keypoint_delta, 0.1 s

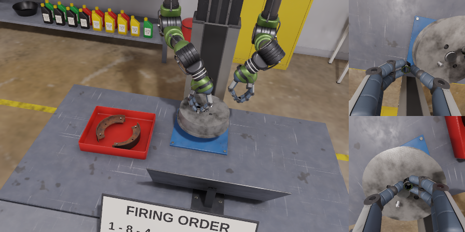R 163 811 955, 3 100 -5, -88 5 47, 9, tips 0 -13 144, 12 13 146, -12 12 146. L 328 767 982, 0 100 0, -100 0 8, 9, tips 0 14 145, 12 -12 146, -12 -12 146. Base. Camera 1821, 5 67 74, 100 -7 0

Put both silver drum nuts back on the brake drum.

R500500500493500504508499496t500503499i500497499m500497500 L500500500509500500491500501t500490496i500510496m500511495 B500500500
